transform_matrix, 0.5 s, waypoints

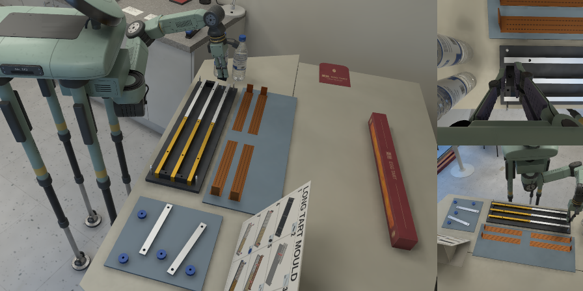R 592 229 106, 21 -7 -97, -25 -97 1, 15. Base. Camera 509 -1084 933, 5 72 -69, 100 -1 5
matrix: 0.944 -0.253 0.213 0.592 -0.244 -0.967 -0.069 0.229 0.224 0.013 -0.975 0.106; gripper: 0.015
base: 0.000 0.000 0.000

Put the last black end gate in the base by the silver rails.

matrix: 0.942 -0.256 0.217 0.594 -0.249 -0.967 -0.060 0.232 0.225 0.002 -0.974 0.087; gripper: 0.000
